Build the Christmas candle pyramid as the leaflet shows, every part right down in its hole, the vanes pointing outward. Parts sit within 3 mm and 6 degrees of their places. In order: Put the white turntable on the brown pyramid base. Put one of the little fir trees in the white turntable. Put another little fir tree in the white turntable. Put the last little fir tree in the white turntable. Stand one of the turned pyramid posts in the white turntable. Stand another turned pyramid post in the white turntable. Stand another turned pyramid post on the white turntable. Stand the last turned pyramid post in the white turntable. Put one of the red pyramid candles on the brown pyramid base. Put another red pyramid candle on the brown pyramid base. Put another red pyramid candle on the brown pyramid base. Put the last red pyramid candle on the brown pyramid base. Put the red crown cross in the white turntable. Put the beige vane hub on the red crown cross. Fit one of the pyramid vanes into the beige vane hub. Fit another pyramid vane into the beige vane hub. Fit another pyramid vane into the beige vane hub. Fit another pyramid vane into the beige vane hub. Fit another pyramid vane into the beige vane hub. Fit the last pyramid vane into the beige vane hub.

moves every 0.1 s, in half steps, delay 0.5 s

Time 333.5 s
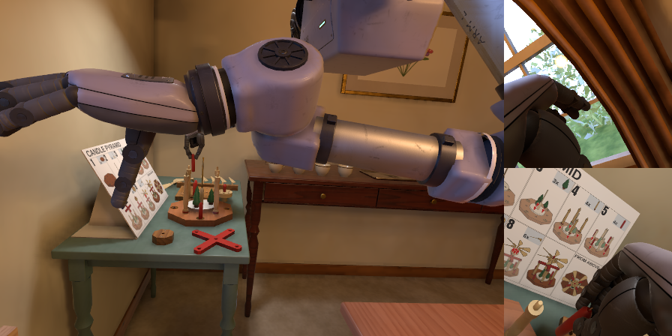C511 R448546521496600501401496515005t515535624i521557626m505553625r488543556l472539551e553474532 L457513314439579498575558530096t515512623i526395624m505394625r484394622l460398603e585502315

R570562483499498498500
R551572488
R533580494
R518578494498498501500
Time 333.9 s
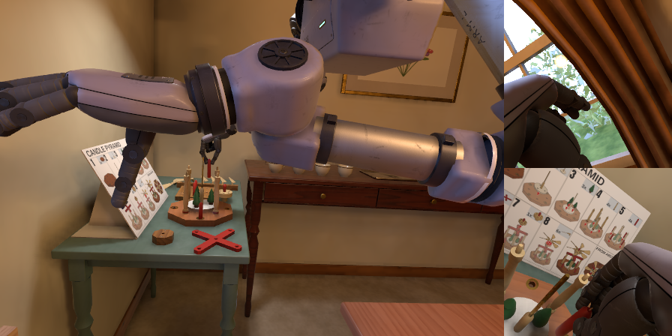C511 R468549511495600501401495513005t515535624i521557626m505553625r488543556l472539551e561462536 L457513315439579499576558530096t515512623i526395624m505394625r484394622l460398603e585502315

R509560495
R503538500
R500516500
R500504500
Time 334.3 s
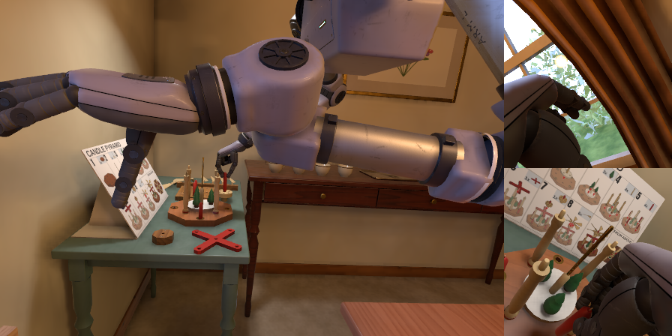C511 R481562508496600500401496512005t515535624i521557626m505553625r488543556l472539551e579480517 L458513315439579498575558530096t515512623i526395624m505394625r484394622l460398603e585502316

hold
hold
hold
hold
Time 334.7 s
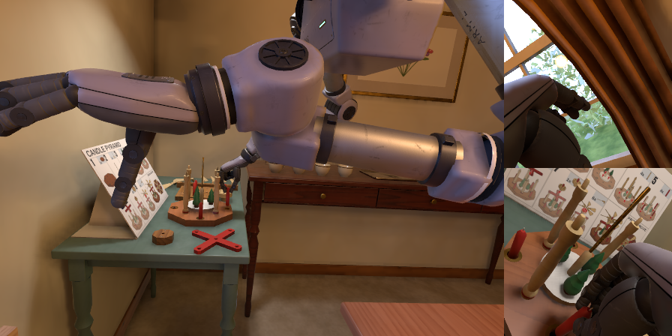C511 R483574507495600500401495511005t515535624i521557626m505553625r488543556l472539551e581489508 L457513315439579498575558530096t515512623i526395624m505394625r484394622l460398603e585502316

R501504502498500501500
R504508502498500504500
R504510502498500504500
R503510500
R500510500
R500512500
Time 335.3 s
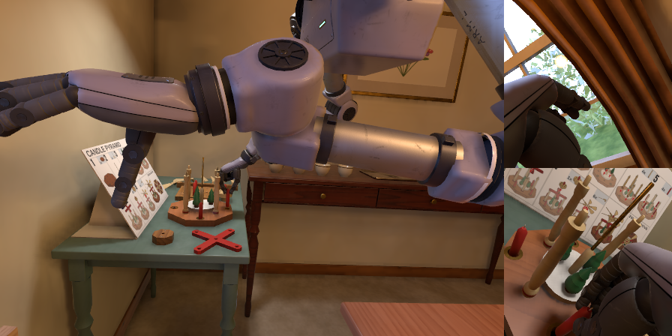C511 R483574507495600500401495511005t515535624i521557626m505553625r488543556l472539551e581489508 L457513315439579498575558530096t515512623i526395624m505394625r484394622l460398603e585502316

R500512500
R500512500t503513495i499490496m500497498l500501499
R500512500
R500512500
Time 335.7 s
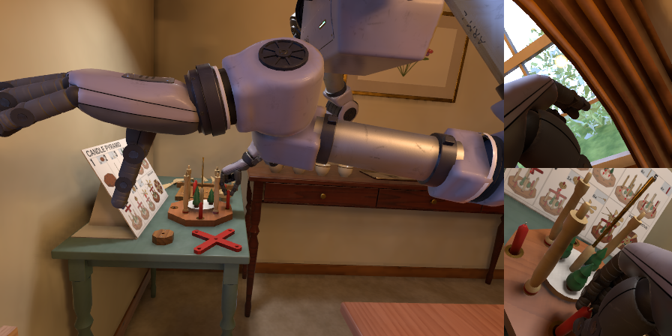C511 R483576507493600499401493511005t515535624i521557626m505553625r488543556l472539551e581490506 L457513315439579498575558530096t515512623i526395624m505394625r484394622l460398603e585502316

hold
hold
R500500500
hold
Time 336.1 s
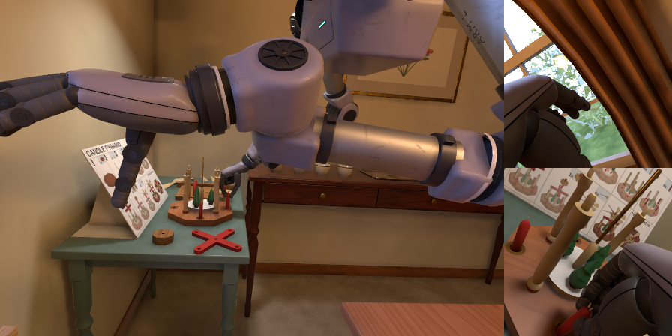C511 R483578507493600499401493511005t515535624i521557625m505553625r488543556l472540551e581492504 L457513315439579498575558530096t515512623i526395624m505394625r484394622l460398603e585502316

Rt502511497i499492497m500498499
Rt501504499i500497499m500499500
Rt500499500i500501500m500501500
hold
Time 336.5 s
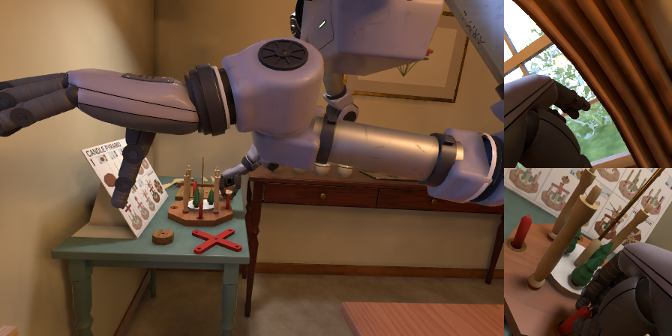C511 R483580507493600499401493511005t515535624i521557625m505553625r488543556l472540550e581493504 L457513315439579498575558530096t515512623i526395624m505394625r484394622l460398603e585502316

Rt500499500m500501500
Ri500501500m500501500
Rt500498500i500503500m500503500
Rt500493500i501507500m500509500r500499502l500499502
Rt500491500i501508499m500512500r500499505l500499504
Rt500494500r500499505l500499505
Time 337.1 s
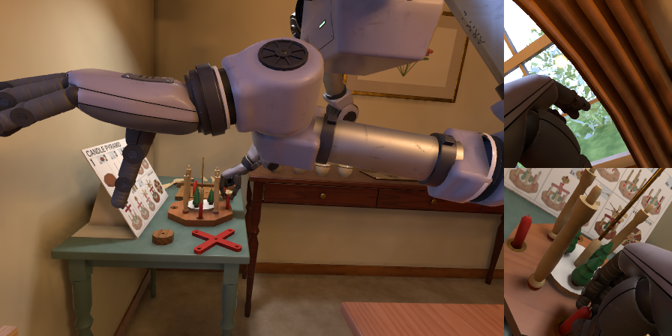C511 R483580507493600499401493511009t515533624i522559626m505554625r488543556l472540550e581493504 L457513315439579498575558530096t515512623i526395624m505394625r484394622l460398603e585502316

Rt500499500i500502500r500499506l500499505
Rr500499505l500499504
R500498500l500499503
R501480502l500499502
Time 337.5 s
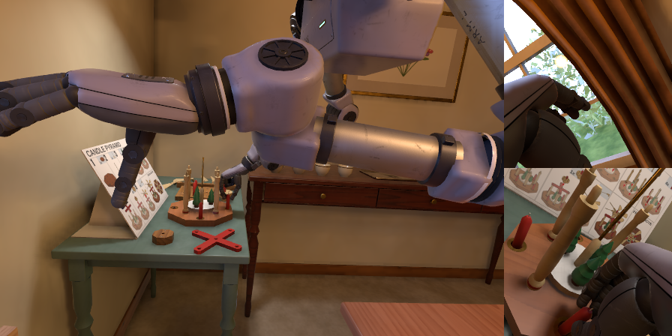C511 R483580507493600499401493511019t515529624i522564626m505561625r488542557l472540552e581493504 L457513315439579498575558530096t515512623i526395624m505394625r484394622l460398603e585502316

R501456502
R494428505500498500500r500500501
R485412507500496500500
R466408511502494499500
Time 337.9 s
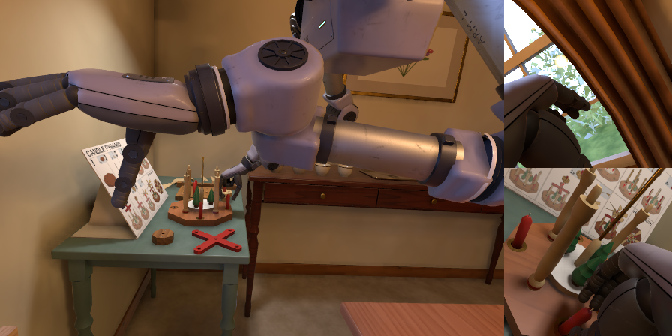C511 R483580507493600499401493511027t515526624i522568625m505568625r489541565l473538558e581493504 L457513315439579498575558530096t515512623i526395624m505394625r484394622l460398603e585502316

R445418515500494500500
R425430518499494498500
R413444522499494498500
R407458527502496499500
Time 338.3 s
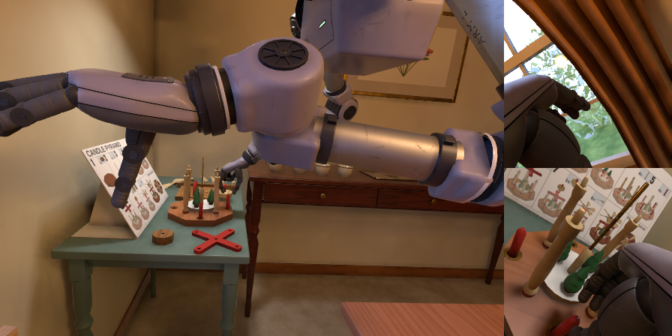C511 R482568507493600499401493511027t515526624i522568625m505568625r489540566l473537559e579480517 L458513314439579498576558530096t515512623i526395624m505394625r484394622l460398603e585502315

R409472530503496500500
R413486532500494500500
R416496538502494499500
R429510545502494499500
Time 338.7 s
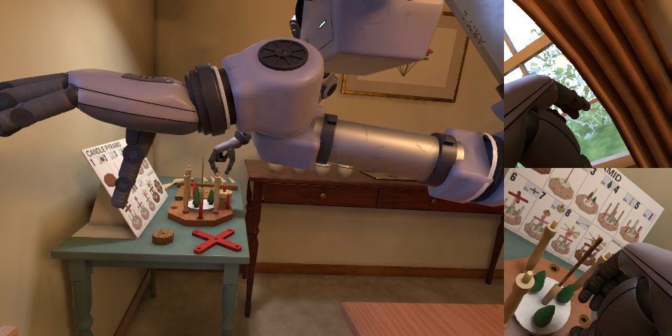C511 R470552511494600498400494506027t515526624i522568625m505568625r489540566l473537559e558460538 L457513315439579499576558530096t515512623i526395624m505394625r484394622l460398603e585502315

R452530553500494500500
R477550568501496502500
R494562576503496500500
R500570584503494500500
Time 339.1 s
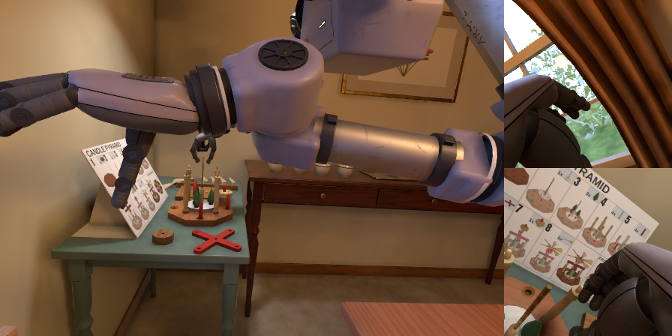C511 R451547518495600498400495503027t515526624i522568625m505568625r489540566l473537559e552472534 L458513315439579498575558530096t515512623i526395624m505394625r484394622l460398603e585502316

R498570585502494499500
R497568584502494499500
R497562574
R499554557503496500500
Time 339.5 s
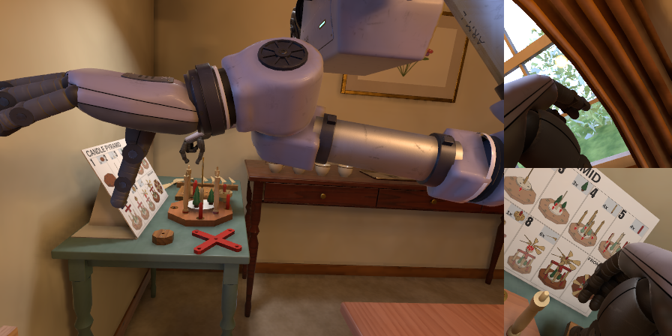C511 R443554531496600499400496499027t515526624i522568625m505568625r489540566l473537559e546483528 L457513315439579498575558530096t515512623i526395624m505394625r484394622l460398603e585502316

R498548537503496500500
R498542520
R498536507
R501528502
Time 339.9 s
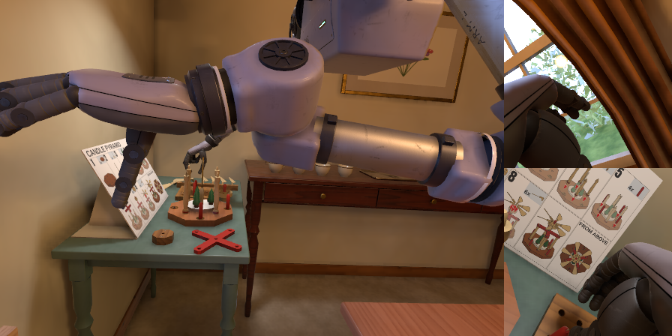C511 R442569548496600498400496494027t515526624i522568625m505568625r489540566l473537559e536489524 L457513315439579498575558530096t515512623i526395624m505394625r484394622l460398603e585502316

R500512500
hold
hold
hold
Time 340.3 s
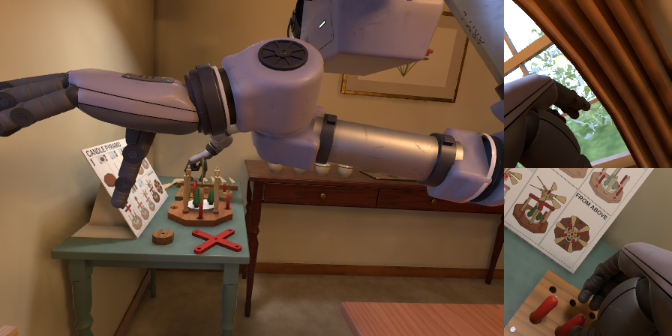C511 R442578555496600499400496492027t515526624i522568625m505568625r489540566l473537559e526493519 L457513315439579498575558530096t515512623i526395624m505394625r484394622l460398603e585502316

Rt500502500i500497500m500498500
Rt500504500i500495500m500496500
hold
Rt500503500i500495500m500496500
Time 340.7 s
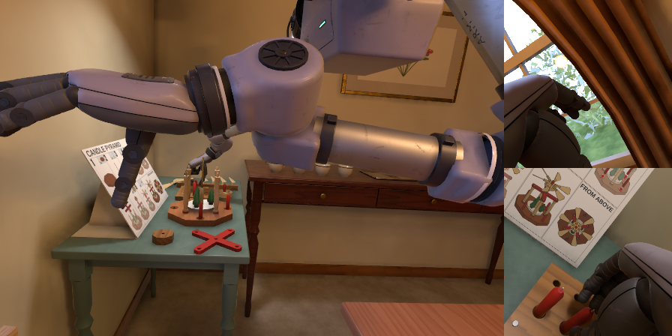C511 R442581555496600499400496492027t515526624i522568625m505568625r489540566l473537559e525494518 L457513315439579498575558530096t515512623i526395624m505394625r484394622l460398603e585502316

Rt500503500i500495500m500496500
Rt500503500i500495500m500496500
Rt500503500i500495500m500496500
Rt500503500i500495500m500496500
Rt500504501i499494500m500496501
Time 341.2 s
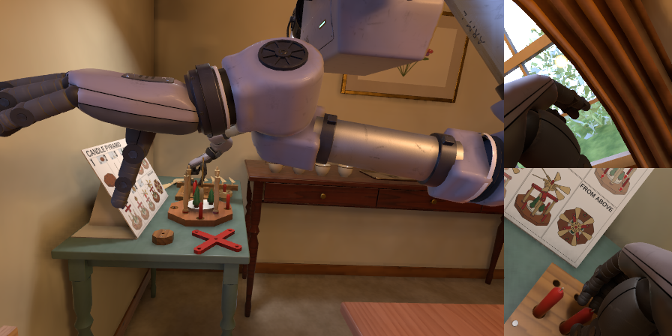C511 R442581555496600500400496492019t515530624i522563625m505564625r489540566l473537559e525494518 L457513315439579498575558530096t515512623i526395624m505394625r484394622l460398603e585502316

Rt500499500i500499499m500496500
Rt500502500i500497499m500499500
Rt501508497i500495498m500498498r500500499
Rt501514496i499493498m500497498r500500497l500500498
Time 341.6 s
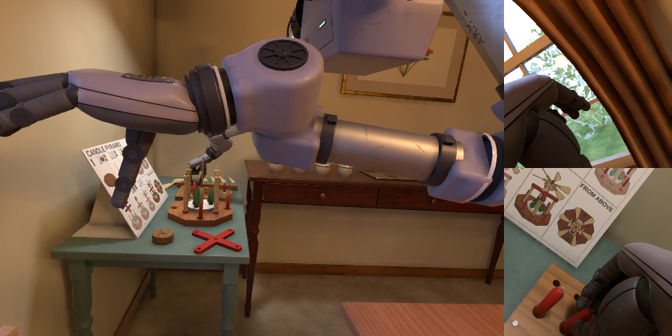C511 R442581555496600500400496492010t515533624i521557626m505559625r489540566l473537559e525494518 L457513315439579498575558530096t515512623i526395624m505394625r484394622l460398603e585502316

Rt501512496
R500492500m500496498r500500497l500500497
R500476503t501510497r500500497
R506466498500496500500l500500498
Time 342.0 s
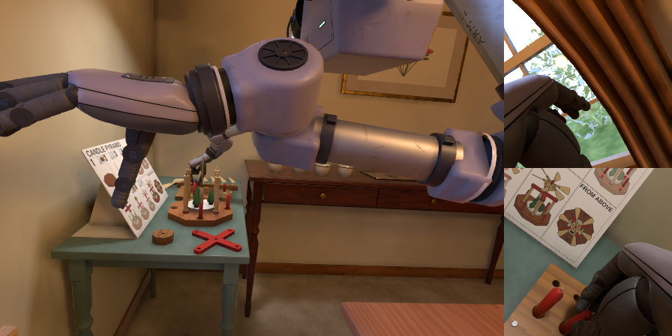C511 R442581555496600500400496492008t515532625i521555626m505556625r489540566l473537559e526494518 L457513315439579498575558530096t515512623i526395624m505394625r484394622l460398603e585502316

R519466488500492500500r500500497l500500498
R534472469500486500500
R546472451500480500500t502512497m500495498r500501497l500501498
R544478433498474501500t502513496i499492497r500501497l500501498
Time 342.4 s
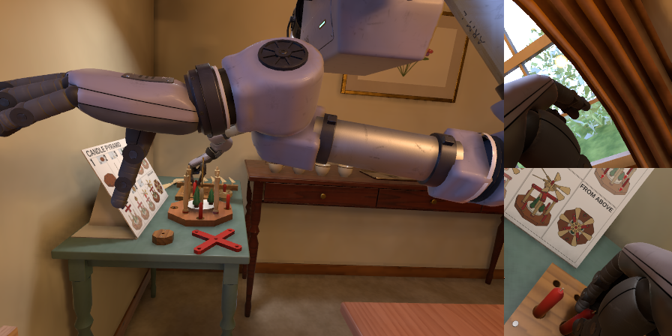C511 R442580555496600499400496492006t515534624i521555626m505556625r489541562l473537556e527493519 L457513315439579498575558530096t515512623i526395624m505394625r484394622l460398603e585502316

R536488413497472500500t502514495m500494497l500501498
R525498412497474500500r500501498
R515504422497478500500i499491497l500501499
R508510443500482500500
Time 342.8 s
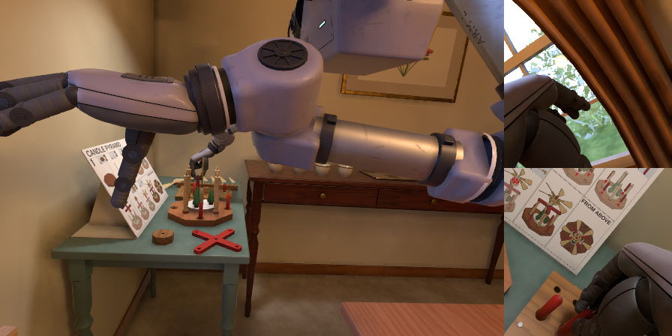C511 R447573551496600500401496485006t515534624i521555626m505556625r488541559l473538554e539487526 L457513315439579498576558530096t515512623i526395624m505394625r484394622l460398603e585502315

R504518469500488500500t501509497i499494497m500496498r500501500l500501499
R502518486l500501499
Rt501510497i500494498
R500502500
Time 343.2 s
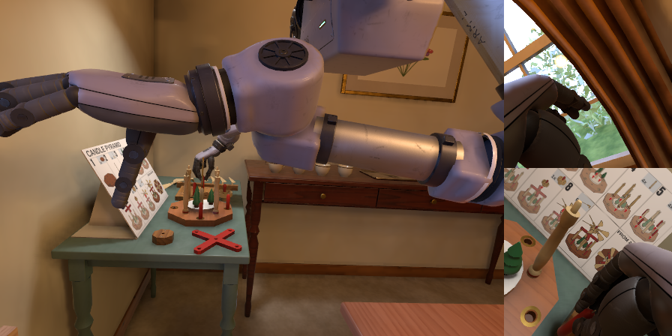C511 R453571534496600499406496467006t515535624i521555626m505556625r488542556l473539552e547484527 L457513315439579498576558530096t515512623i526395624m505394625r484394622l460398603e585502315

hold
hold
R500502500497500500500
R500508497
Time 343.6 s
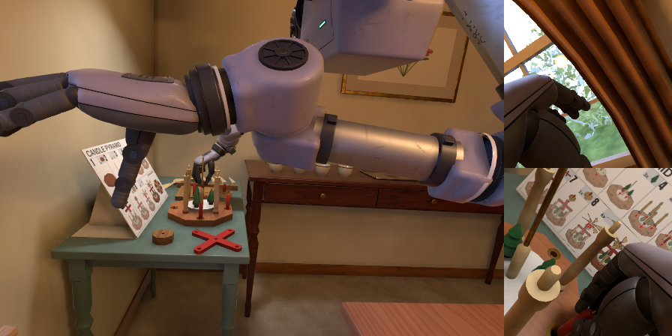C511 R454574527496600498408496460006t515534624i521554625m505556625r488543556l472540551e547487525 L457513315439579498575558530096t515512623i526395624m505394625r484394622l460398603e585502316

R500510497497500500500
R500512497
R498512501
R498512501
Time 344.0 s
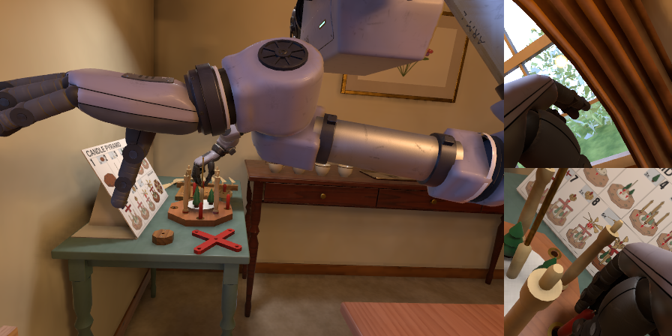C511 R454574528496600498408496460006t515534624i521554626m505556625r488543556l472540551e547488525 L457513315439579498575558530096t515512623i526395624m505394625r484394622l460398603e585502316

R500510500
R500510500
R500512500
R500512500
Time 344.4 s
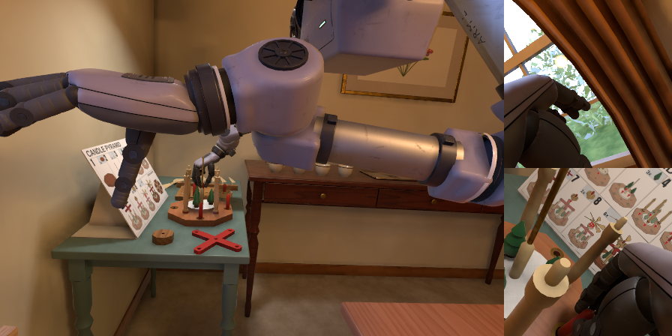C511 R454576527497600496408495460006t515534624i521554626m505556625r488543556l472540551e546490523 L457513315439579498575558530096t515512623i526395624m505394625r484394622l460398603e585502316

R503510500
R500504500
hold
Rt502513496i499493497
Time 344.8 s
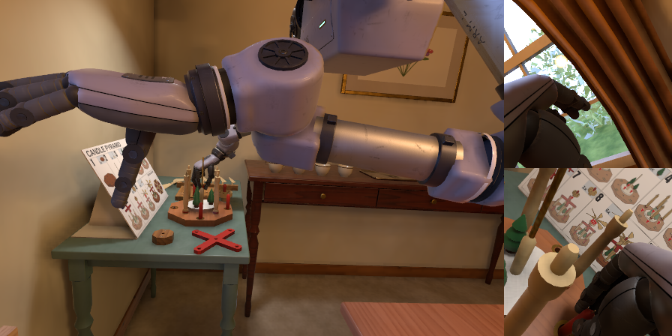C511 R454578527497600496408495460006t515534624i521554626m505556625r488543556l472540551e545492521 L458513315439579498575558530096t515512623i526395624m505394625r484394622l460398603e585502316

Rt502514496i499492497m500495498
Rt501507498i500496499m500497499
Rt500499500i500500501m500499500
Ri500501500m500501500
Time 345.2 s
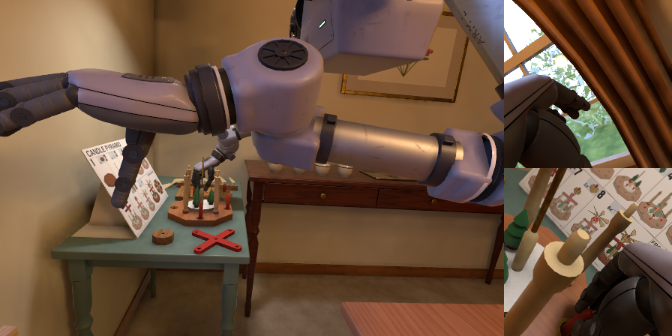C511 R454580527497600496408495460006t515534624i521554626m505556625r488543556l472540551e545492521 L457513315439579498575558530096t515512623i526395624m505394625r484394622l460398603e585502316

Rt500499500
Ri500501499m500502500
Rt500499500i500502500
R500500500t500495500i501506500m500506500
Rt500491500i501511500m500509500r500498504l500499504
Rt500493500i501511499r500499505l501497505
